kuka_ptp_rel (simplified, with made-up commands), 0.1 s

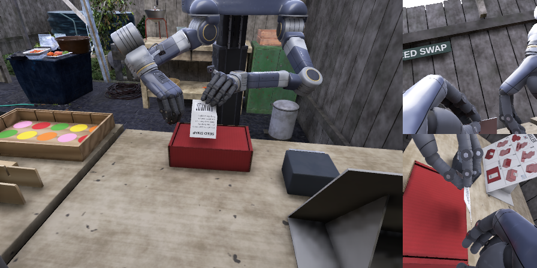R joints 77 69 -59 79 91 -91 -48, 465 -425 151, -1 1 -100, 71 70 0, 21, tips 15 29 125, 22 65 126, 4 65 126, -13 65 121, -27 68 109. L joints -16 56 -79 77 137 48 -64, 472 -319 199, 49 -74 -46, -58 11 -81, 0, tips 15 -39 123, 21 -50 125, 4 -51 125, -12 -47 122, -28 -49 109. Torso joints 508. Base. Camera 1088 -517 445, -83 25 -49, 28 96 2

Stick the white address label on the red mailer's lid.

R: GRIP(21.5)
L: PTP_REL {A1 -0.11, A2 0.07, A3 0.06, A4 -0.20, A5 0.01, A6 -0.08, A7 0.06}
